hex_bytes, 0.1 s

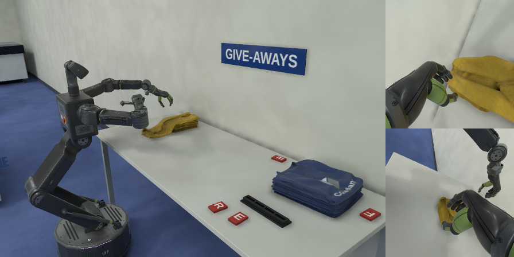R -395 670 2086, -1 99 15, -10 -15 98, 40, tips 15 19 124, 21 74 125, 4 75 125, -13 75 122, -28 77 109. L -223 646 2359, 23 95 20, -97 21 11, 40, tips 15 -19 124, 21 -75 125, 4 -74 125, -13 -74 122, -28 -76 110. Base. Camera 828, -1 34 94, 100 3 0

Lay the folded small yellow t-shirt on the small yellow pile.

7EC7FE80D7D97F182A9448008008008008008008008008008008008008008008008228437F381381E7E69428008008008008008008008008008007F28017FF7F1800800800800
